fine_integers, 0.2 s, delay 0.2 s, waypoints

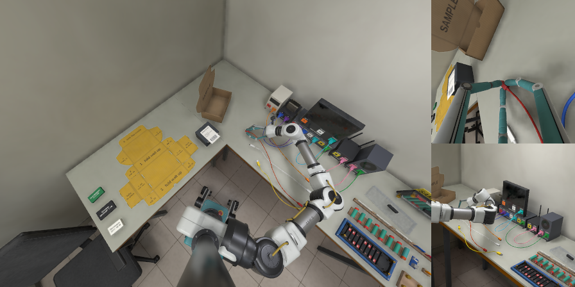R 668 4 33, 2 77 -64, -2 -64 -77, 10, tips 0 -10 199, 10 5 200, -11 6 200. Base. Camera 163 16 931, 34 16 -93, 42 -91 -1
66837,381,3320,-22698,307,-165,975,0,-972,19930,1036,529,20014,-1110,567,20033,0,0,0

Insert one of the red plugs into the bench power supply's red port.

66792,394,4541,-22699,302,-150,0,0,-1068,19969,445,431,19818,-357,432,19810,4,37,1
